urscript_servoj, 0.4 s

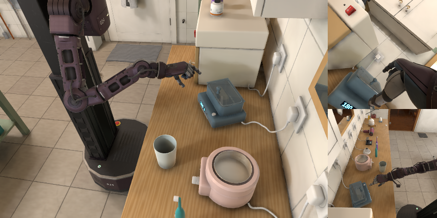R joints 0 33 -15 124 9 -39 19, 497 -153 178, 61 10 -78, 74 27 61, 48, tips 13 -2 105, 13 81 105, 5 36 62, -8 34 55, -18 33 50. Torso joints 741. Camera 560 -892 753, -17 69 -71, 98 18 -6
servoj([-0.0025, 0.5735, -0.2555, 2.1684, 0.1523, -0.6860, 0.3346])
rq_move(103)
set_thumb([0.013, -0.002, 0.105])
set_index([0.013, 0.081, 0.105])
set_middle([0.005, 0.036, 0.062])
set_ring([-0.008, 0.034, 0.055])
set_little([-0.018, 0.033, 0.050])
set_torso([0.741])

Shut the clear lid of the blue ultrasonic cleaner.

halt
